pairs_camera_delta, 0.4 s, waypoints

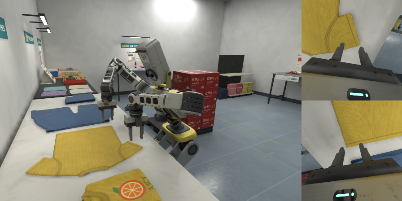R -279 118 1148, -1 96 27, -92 10 -39, 45. L -74 189 907, -1 96 27, 91 -10 39, 45. Base. Camera 1295, 1 -96 -27

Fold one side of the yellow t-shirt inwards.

R: position x=-1 y=+47 z=+13 rotation rx=+0.0 ry=-0.1 rz=+0.0 | L: position x=-2 y=+48 z=+14 rotation rx=-0.1 ry=+0.2 rz=+0.1 | base forward=+0 left=+0 turn_left=+0.0
